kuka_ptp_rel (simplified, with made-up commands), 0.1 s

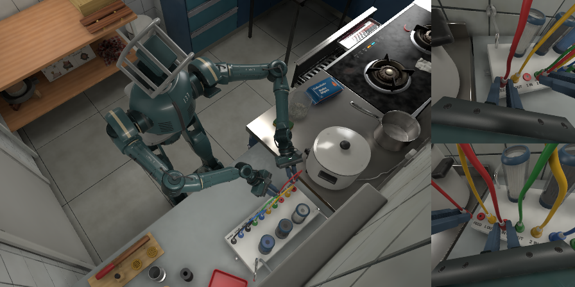R joints 82 -4 -104 68 -140 45 70, 593 163 101, 66 38 -65, 50 -87 -1, 14. L joints 83 61 -104 99 -131 26 43, 593 271 102, 71 -27 -65, -36 -93 0, 14. Torso joints 393. Base. Camera 839 -303 1424, -41 28 -87, 63 78 -5

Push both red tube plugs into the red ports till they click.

R: PTP_REL {A1 -0.39, A2 -0.97, A3 0.00, A4 -2.15, A5 0.62, A6 -0.85, A7 -1.05}
R: GRIP(0.5)
L: PTP_REL {A1 -0.25, A2 -0.92, A3 0.08, A4 -1.18, A5 0.30, A6 -0.29, A7 -0.23}
L: GRIP(0.5)
